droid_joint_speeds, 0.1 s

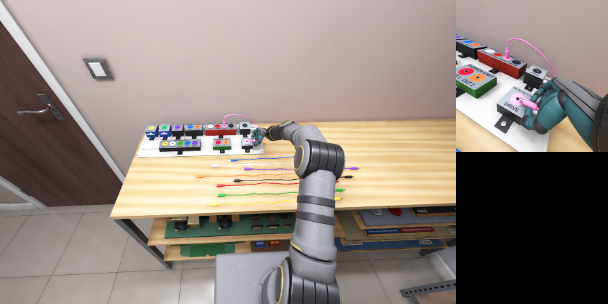R joints 16 52 7 72 54 35 -45, 654 12 31, -2 50 -86, 100 4 0, 5, tips 14 27 91, 15 53 92, 5 37 62. Torso joints 548. Base. Camera 20 155 645, 68 -3 -73, -4 -100 0

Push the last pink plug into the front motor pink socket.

[0.00, 0.00, 0.00, 0.00, 0.00, 0.00, 0.00, 1.00, 0.000, 0.000, 0.000, 0.005, -0.016, -0.001, 0.000, 0.000, 0.000, 0.000, 0.000, 0.000, 0.00]
